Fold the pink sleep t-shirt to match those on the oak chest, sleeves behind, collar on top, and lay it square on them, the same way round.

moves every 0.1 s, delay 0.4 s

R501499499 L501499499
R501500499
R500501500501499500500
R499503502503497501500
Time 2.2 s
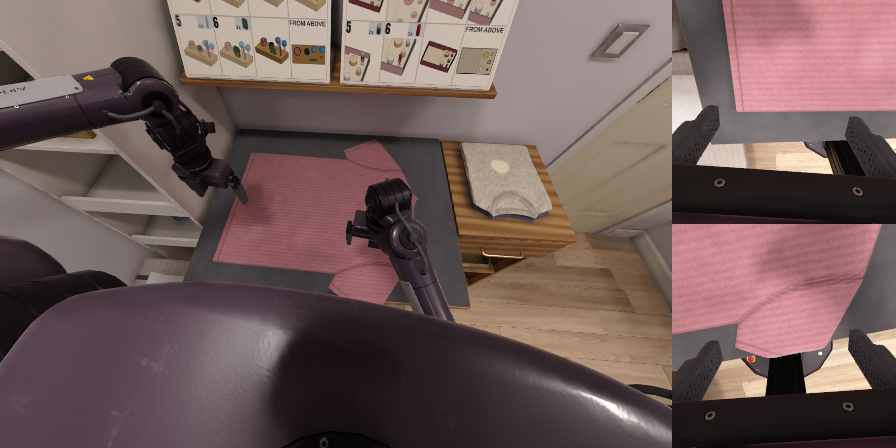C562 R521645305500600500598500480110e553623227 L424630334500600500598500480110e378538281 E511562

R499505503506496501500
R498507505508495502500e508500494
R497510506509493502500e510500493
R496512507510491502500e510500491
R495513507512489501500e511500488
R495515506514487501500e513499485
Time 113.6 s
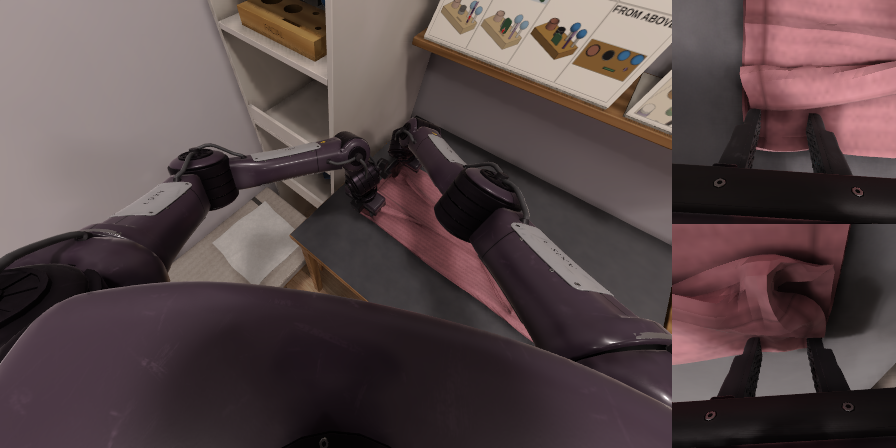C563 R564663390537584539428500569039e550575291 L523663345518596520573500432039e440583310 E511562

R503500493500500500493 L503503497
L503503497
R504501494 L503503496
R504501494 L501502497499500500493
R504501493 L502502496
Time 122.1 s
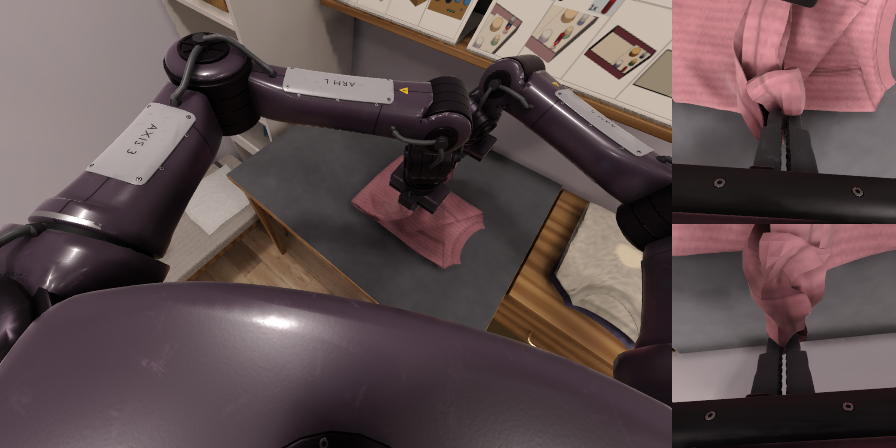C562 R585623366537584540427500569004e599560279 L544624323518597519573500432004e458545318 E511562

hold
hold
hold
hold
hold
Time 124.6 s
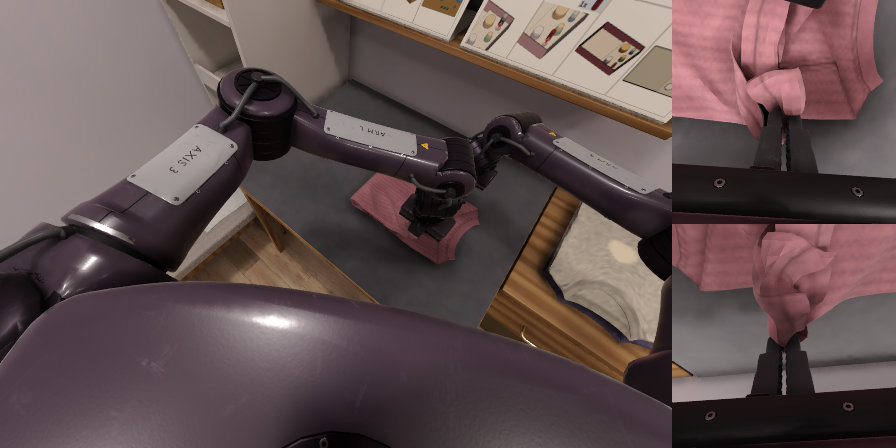C563 R594643357537584540427500569004e608565268 L553643315518597519573500432004e471553313 E511562

R503513496 L502513497
R502511497 L502512496
R501510498 L501510497
R501508498 L500508498
R500506498 L500506499
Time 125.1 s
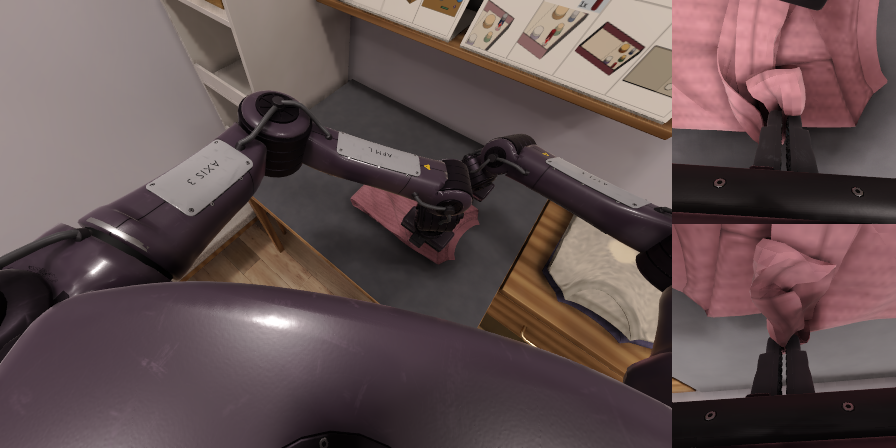C563 R597652355537584540427500569004e609568266 L556653313518597519573500432004e475559310 E511562

R500504498 L500504499
R499502499 L500503499
R499500499
hold
hold
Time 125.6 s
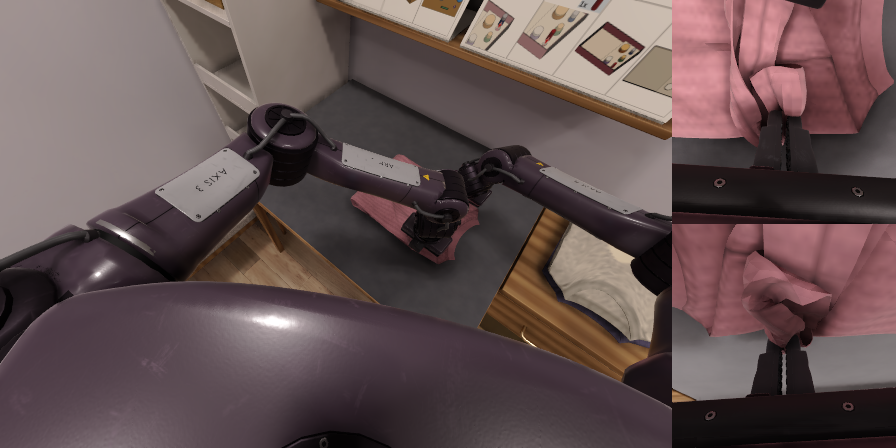C563 R598657354537584540427500569004e609570265 L557658312518597519573500432004e477562309 E511562

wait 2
R499499499500500500510 L499499499500500500510
R499499499500500500504 L499499499500500500504
R500499499500500500508 L499499499500500500508
L499500498
R500499498500500500510 L500500498500500500509
R500499497 L500499498
R500499497500500500514 L500499498500500500515
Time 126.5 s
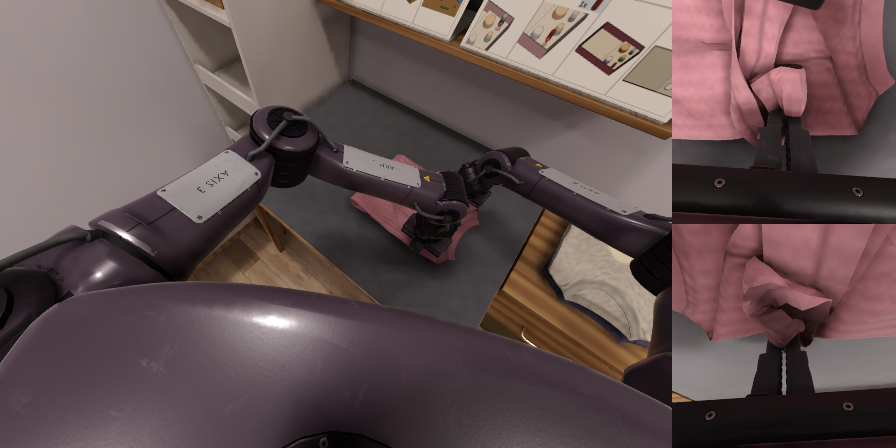C563 R598658354537584540427500569004e609570265 L557658312518597519573500431014e477563309 E511562

R501499497 L501499497
R501499497500500500503 L501499497500500499503
R501499497 L502499497
R501498497500500499500 L502499497
R502499496 L502499496499500499500
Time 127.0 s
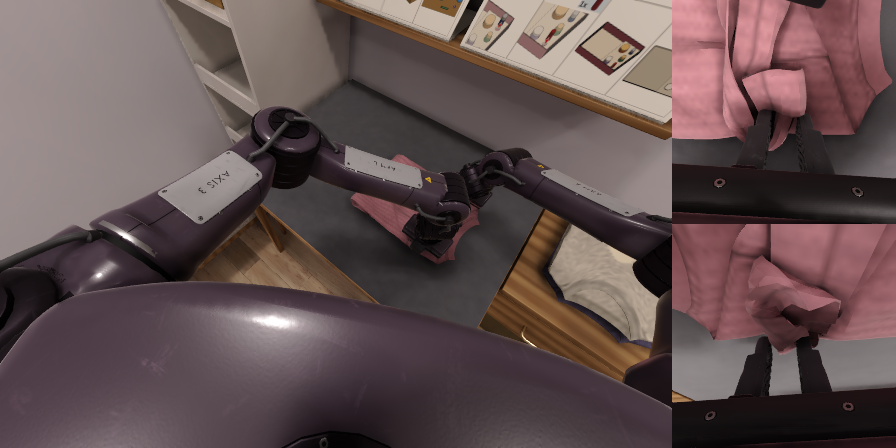C563 R599658353537584540427500569021e610570264 L558659312517597519573500431022e478563308 E511562

R503499495 L503499495498500498500
R504499495499500499500 L503499495498500497500
R504499495499500499503 L503499495498500497500
R504499495499500499500 L503499495498500498500
R504499494 L503499495498500498500
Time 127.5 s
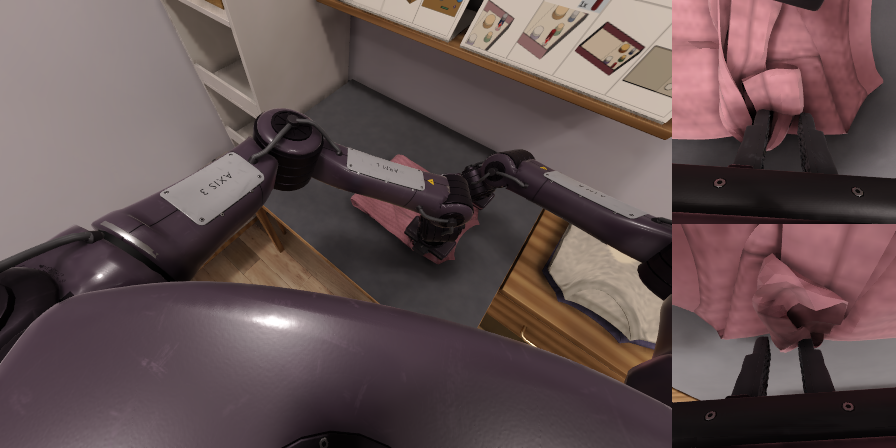C563 R601658352538584540427500569024e611570263 L559658310519597518573498431025e478564308 E511562

R504498494499500499500 L504499494498500498500
R504498494499500499503 L504500494498500498500
R504499495 L504499494498500497500
R504499495500500499500 L504499495498500497500
R504499494499500499500 L504499494498500498500
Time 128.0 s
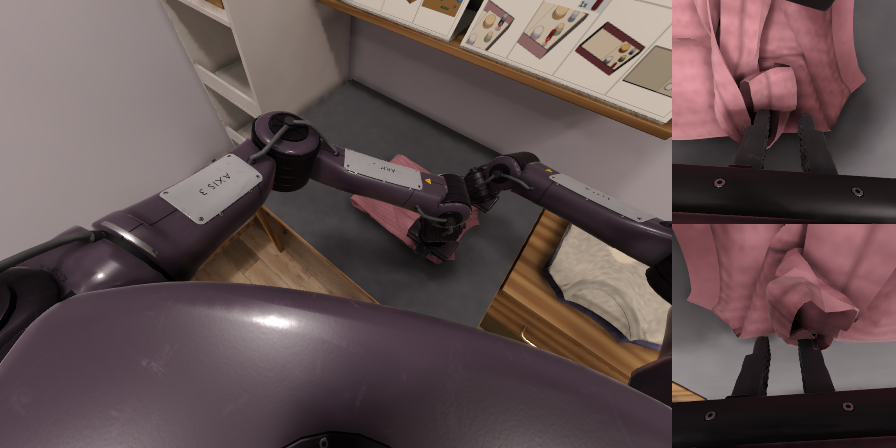C563 R603658349539584538427502569026e612569261 L562658308523596514573493432025e477565308 E511562

R504499494499500499500 L505499494497500497500
R504499494499500499500 L505499494497500497500
R504499494 L504499494498500498500
R505499494499500499500 L504498493498500498500
R505498493 L504498493498500497500
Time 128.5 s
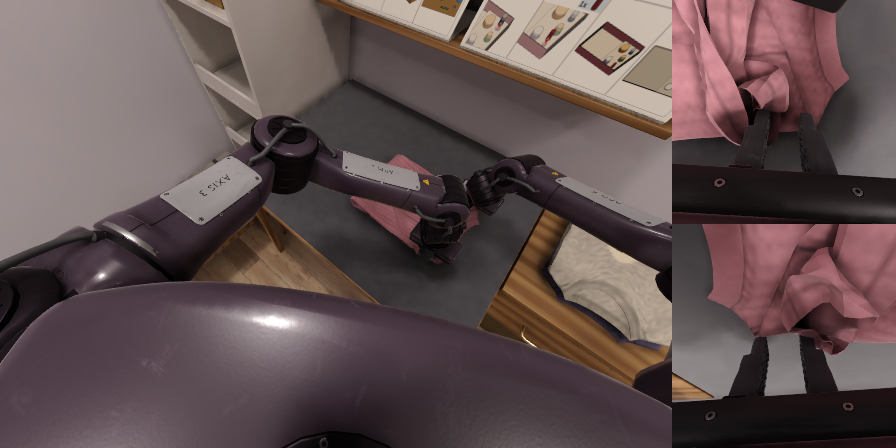C563 R606658347540584537427504568027e613569260 L565658305527596511572488432025e477566308 E511562

R505497493500500499500 L505498494498500497500
R505496493500500499500 L505497494498500498500
R505496494499500499500 L505495493498500498500e503498499
R504494495499500499500 L504494494498500498504e501497500
R503490496 L503491496e501496500
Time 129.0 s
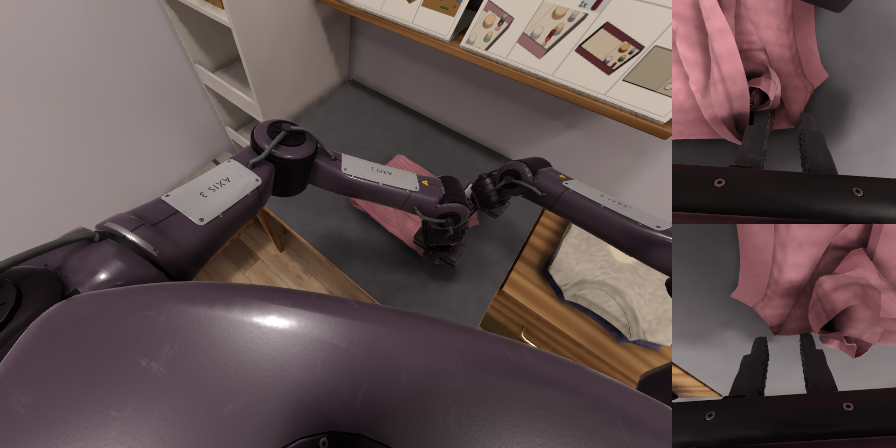C563 R609658343541584536427507568027e615568257 L568658302532595506571480433025e476568308 E511562

R502486497500500499503 L501487497500500499506
R500482497 L500482497
R500481497 L499481498
R500487498 L500487499
L499495500
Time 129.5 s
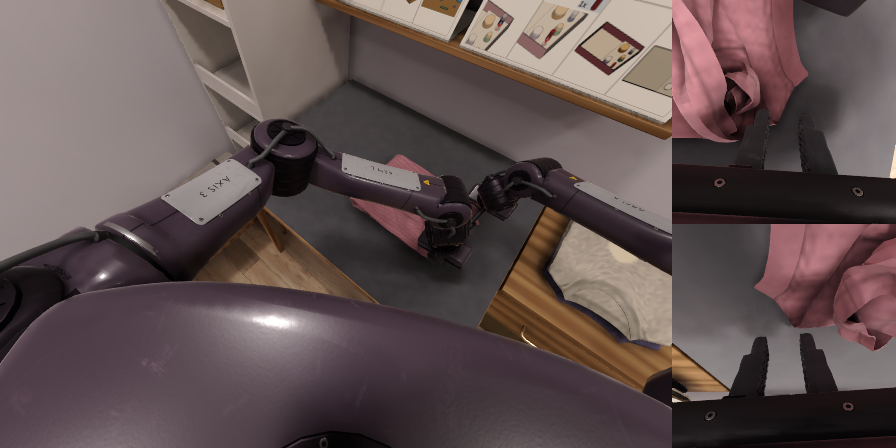C563 R612655341542584535427508568027e617566255 L571655299534594503571476434025e476566308 E511562

R499499500
hold
hold
hold
R499498497501502501500 L498499500
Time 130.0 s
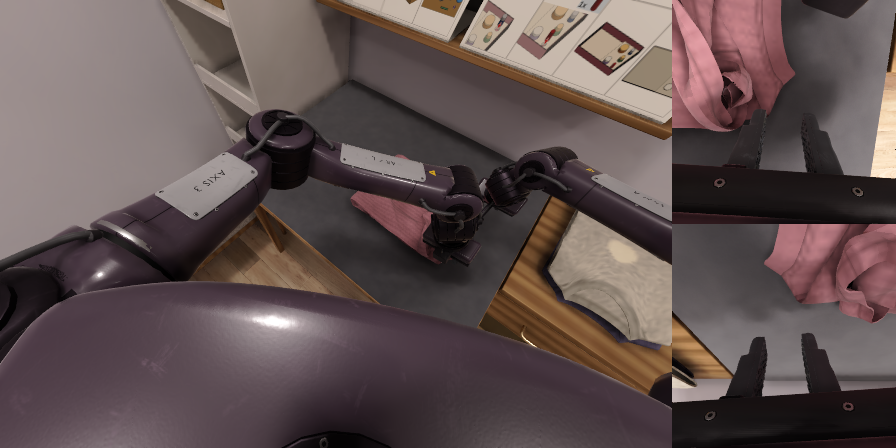C563 R612649341543583535427509568030e618564254 L571649299535594503571476433031e476564309 E511562

R499497496501505502500 L497498503
R500497494502507504500 L495497506501500501500
R500496492503509505497 L493497508502500501497
R500495489504512505500 L493496509502500501500
R499494488504514506500 L492496511502500501500
R499494488504515507500 L491495512502500501500
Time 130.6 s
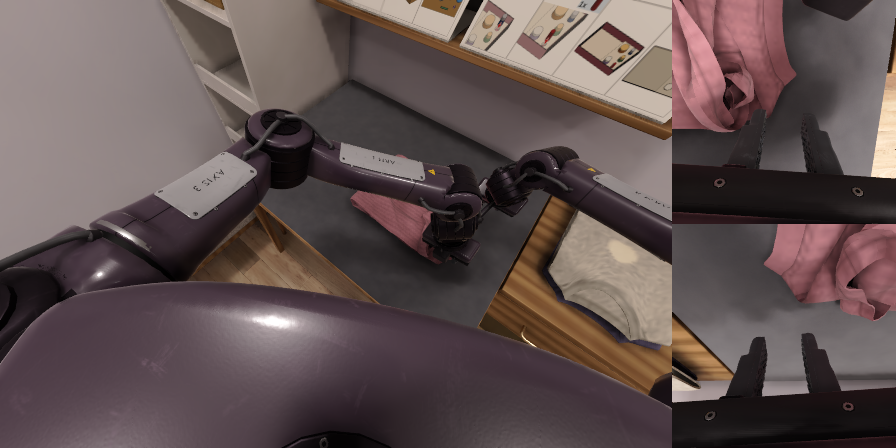C563 R612648340542584534431506572030e618564253 L570648300534594503571476433031e475563309 E511562

R499495488504515507500 L491495512502500501497
R499495487504515507500 L492496513502500501500
R499495487504515507496 L492496513502500501500e499493502
R498494487504516507500 L492496513502500501500
R497495487505516507500 L492496512502500501500
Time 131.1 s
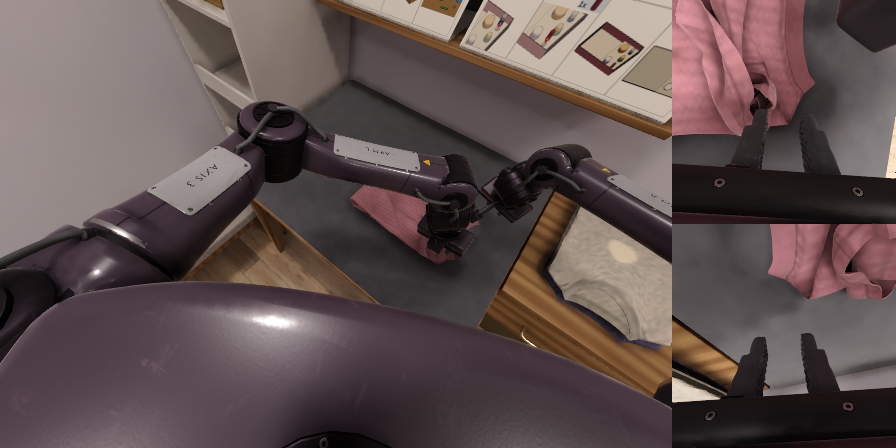C563 R613646334540586530451493587027e620564249 L567647306532594507571480433025e473561311 E511562

R496495488505515507500 L492496512502500502500
R497495488504515507500 L492496513502500502496
R496495489504515508500 L493496512502500501500
R496496488504515508496 L493497512502500501495
R495496489505515507500 L493497512502500501500
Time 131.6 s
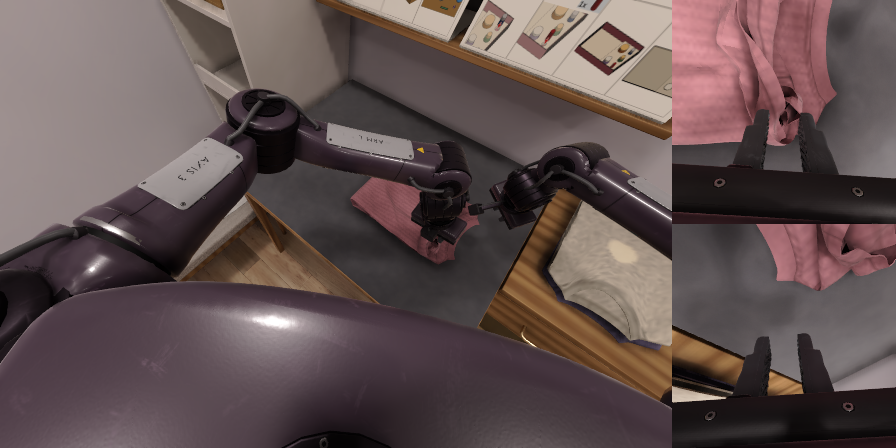C563 R612644327536589527480480596023e622564245 L563645314530595510572484432025e471558312 E511562

R494496489505515507495 L493497513502501501500
R494496489504515507500 L493497513502502501500
R494497490504515507500 L494497512503503501500
R494497490504515507500 L494497512503505501497
R493497490504515507497 L494497512503505501500
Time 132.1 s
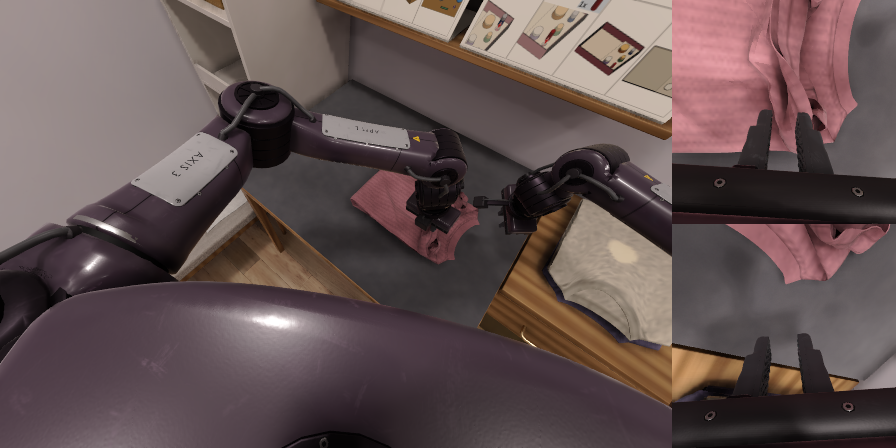C563 R611642322531592525508471595023e623563241 L560644320528595513572488431020e469557313 E511562

R492498490504516507500 L494498512503505501500
R491498491504516507500 L494498512503505501500e503494500
R492498491503516505500 L495497513503504501500
R492498490502516504500 L495497513503504501497
R491498490502516505500 L495497513502505501500
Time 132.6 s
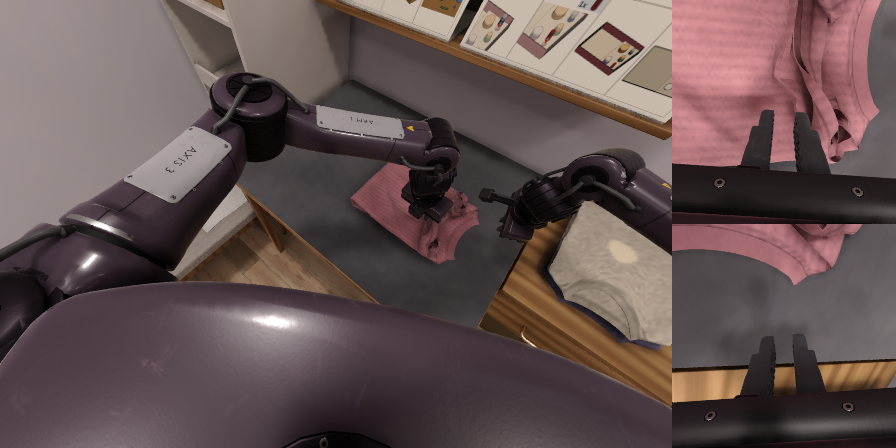C563 R607641316525594524543467584015e624562235 L557642328527595516566494426017e467554314 E511562

R490498490502517505497 L495497512502505501500
R490498490502517504500e500497504 L495497512503504501500
R490498490501516504500e500494506 L495498513503504501497
R490498490501517505496e500494505 L496498513503505501500
R489499490502517505500e500493504 L497497512503505501500
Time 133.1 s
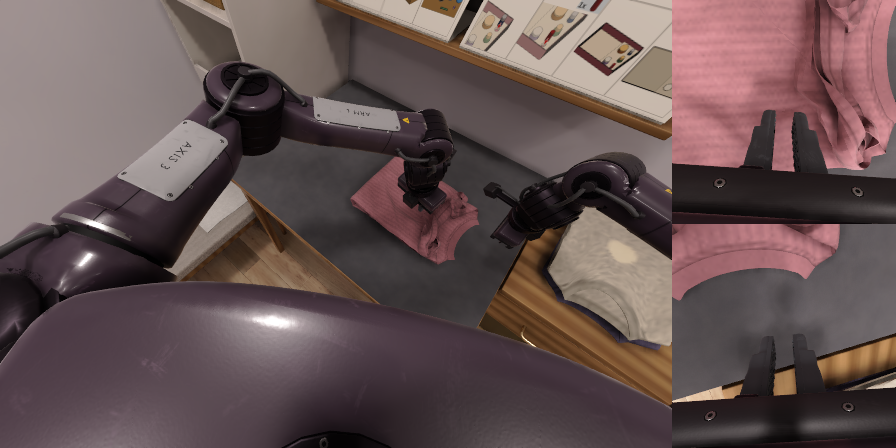C563 R603640311523595522570469564015e625562234 L555641336526595518559499420014e466552315 E511562

R489498489502517504500e500494504 L496497512503505501500
R489498489502517504500e500496503 L496498512503505501500
R488498489502516505500e500496501 L496498513503504501500
R489499489501516505500e500495502 L497498513503504501503
R488499489501517504503e501493504 L497498512503505501500
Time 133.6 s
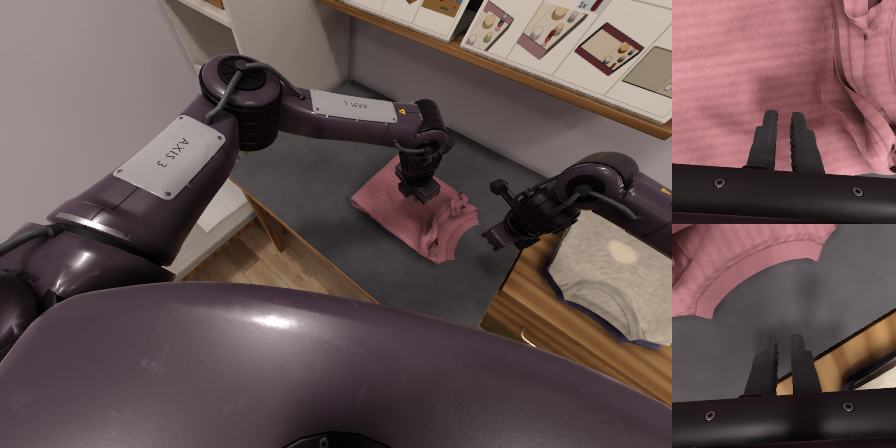C563 R598640306521596518589474537011e625558236 L554640343526594521552505415011e466550315 E511562

R487499489502517504497e500492504 L497498512503505501497
R487498489502517505500e500494501 L497498513503504501500
R487498488502517505500e500495500 L497498513503504501500
R487499488502516504500 L497498512502505501500
R487499489501515504500 L498498512502504501500
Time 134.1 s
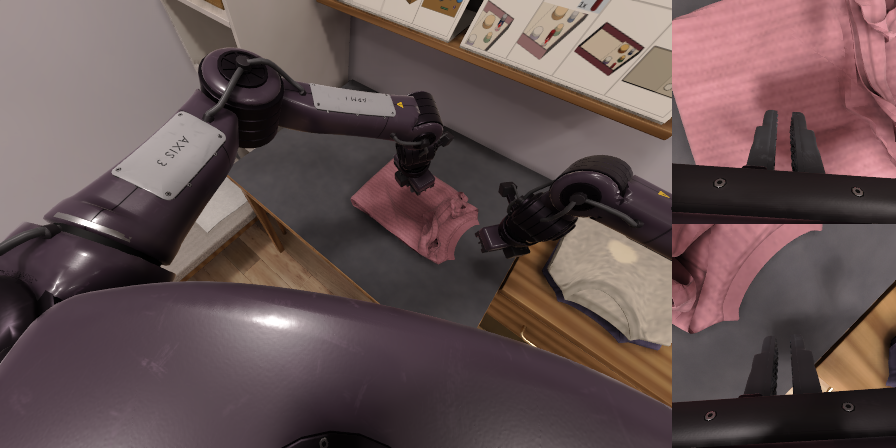C563 R592639301518597515598481506011e625555236 L552640351526594524544511411014e467548315 E511562

R489500490501514504500 L498499510502504501500
R491499492501511503500 L498499508502503501500
R493499494501508502500 L499499506502502501500
R494499496501506502500 L499499503
R496499497 L498499501501501500500
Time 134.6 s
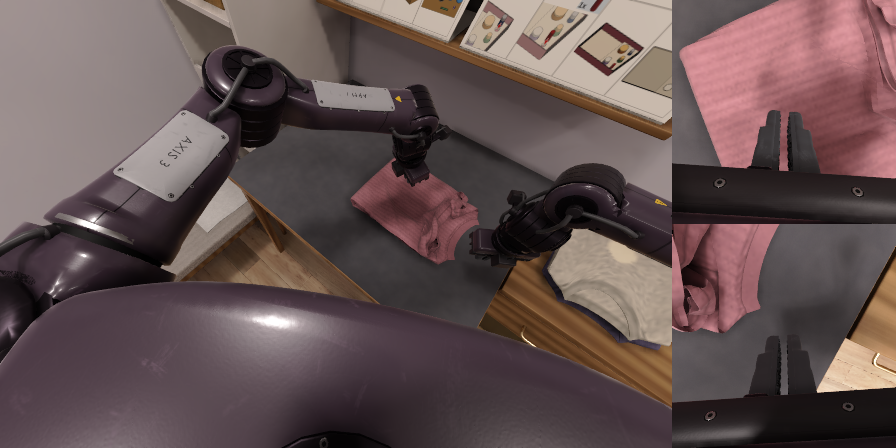C563 R586639295514598513597489478006e626554236 L552640358526593526537515408006e468548314 E511562

R498499498500501500500 L498499500
hold
hold
hold
R499499500 L498499499
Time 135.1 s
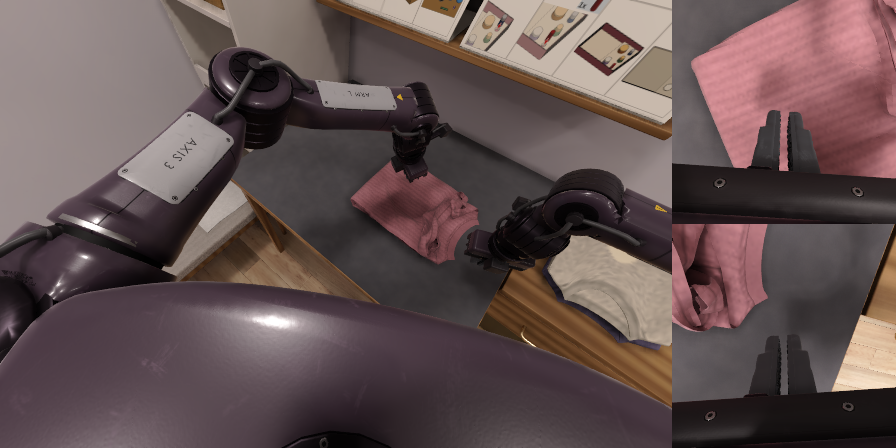C563 R583639293512598513593493464006e626554235 L552640361526593527533518407006e469548314 E511562

B500500499
R498499500500499500500 L497499500 B500501498
R498499501 L497499500500499500500 B500502497
L496499500 B500502496
R498499501500499500500 L496499500500499500500 B500502496
R499499502 L496499500 B501502495
R498499502500499500500 L495499500500499499500 B501502494
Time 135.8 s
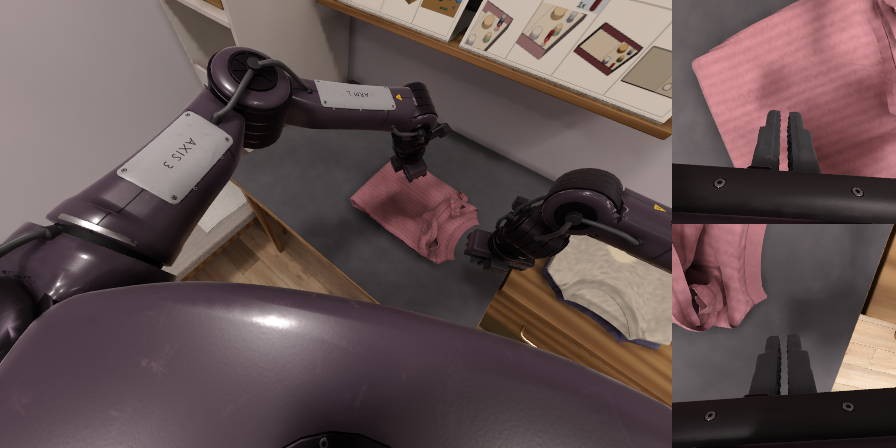C563 R583639293512598513593493464006e625554235 L551640361526593527533518407006e469548314 E511562

R498499502 L495499501500498499500 B500503493
R498499503500498500500 L494499500500498500500 B500503493
R497499503 L493499500 B500504492
R497499503500498500500 L493499501500498500500 B501504492
R498499503500498500500 L493499501500498500500 B501504491
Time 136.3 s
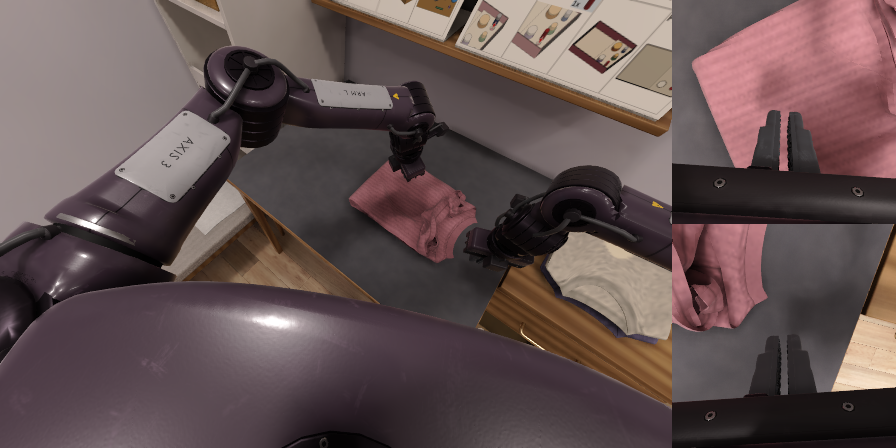C563 R582639294512599513594493466006e625554236 L549640362525593528535518408006e467548315 E511562

R498499505500498500500 L493499502500498500500 B501504490
R498500505500498499500 L493499502500498500500 B500505489
R497499504501498499500 L492499501500498500500 B500505488
R496499504501497500500 L490499501500497500500 B501506488
R496499505500497500500 L490499501500497500500 B501506487
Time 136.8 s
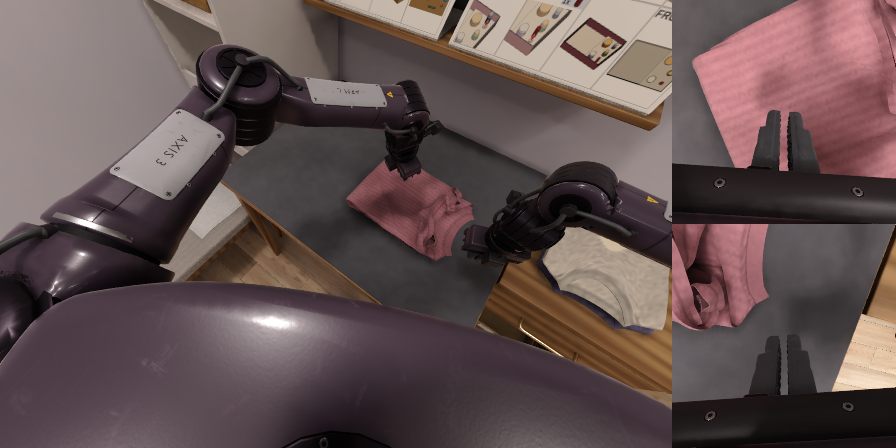C563 R582639296511599513595494469006e625555238 L547640363524593528538518409006e466548315 E511562

R497499506500497500500 L490499502500497500500e498497501 B501506486
R497499506500497500500 L490499502500497500500 B501506486
R497499506500497500500 L490499502500497500500 B501507485
R496499507500497500500 L489500502500497500500 B501507484
R495499507500497500500 L488499501500497500500 B501507484
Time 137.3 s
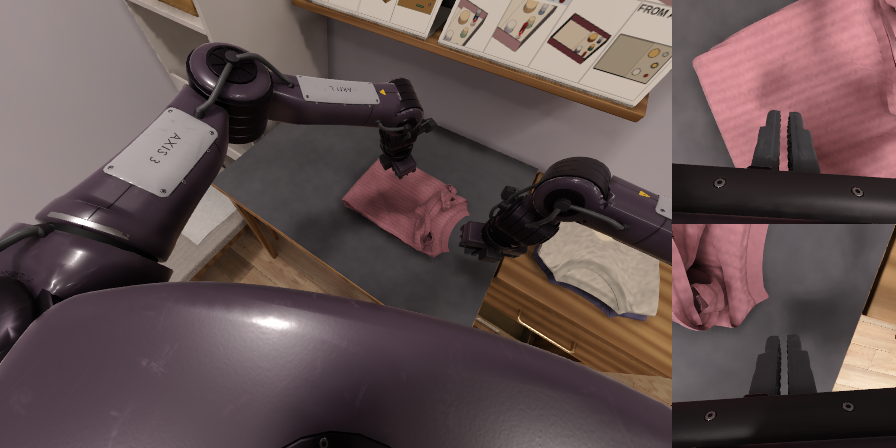C563 R581639300511598514596493474006e624555240 L543640364523593529543518411006e463547316 E511562

R495499507500497500500 L488499501500497500500 B501507484
R496499507500497500500 L488499502500497500500 B501508483
R496499507500497500500 L487499502500496500500 B501508482
R495499507501496500500 L486499502500496500500 B501508482
R494499507501496500500e497499508 L487499501500496500500 B501508481
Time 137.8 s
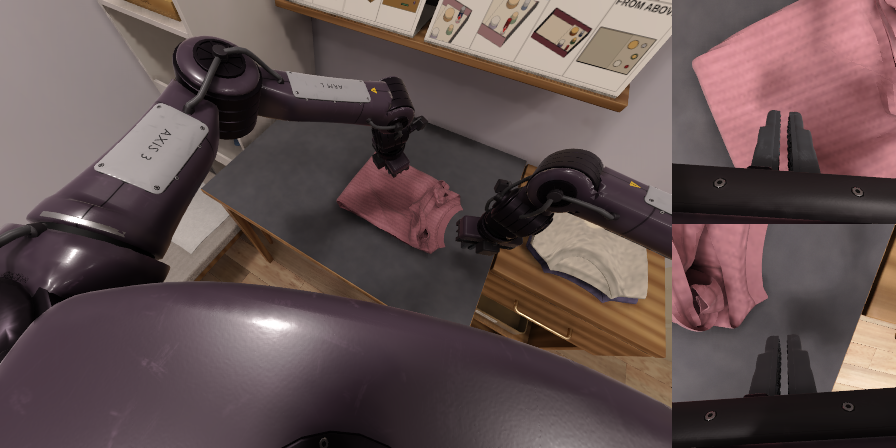C563 R579639303510599514598493479006e624556244 L538640366521593530547518414006e459547317 E511562

R494499508500496500500e496498511 L487499501501496500500 B501509480
R494499508500496500500 L486499501501496500500 B501509480
R494499508500496499500 L485500501500496499500 B501509480
R494499509500496499500 L485499501500496499500 B501509480
R494499509500496500500 L485499501500496500500 B501510479
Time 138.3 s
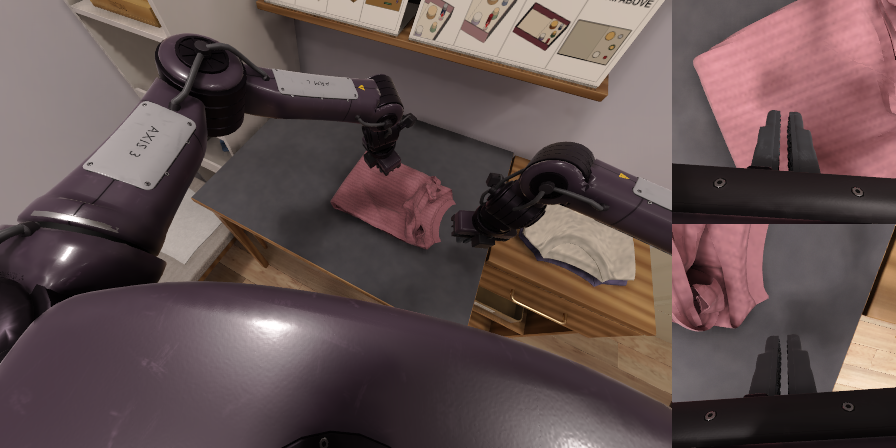C563 R577639308508598515599494486006e622555248 L531639367518593532554518418006e454546318 E511562

R493499508500495500500 L485499501500496500500 B502510478
R493499508500495500500 L485499500500496500500e495498501 B502510478
R493499508501496500500 L485500500500495500500 B501510478
R493499508501496500500 L484499500500495500500 B501510477
R492499508500495500500 L483499498500495500500 B501510477
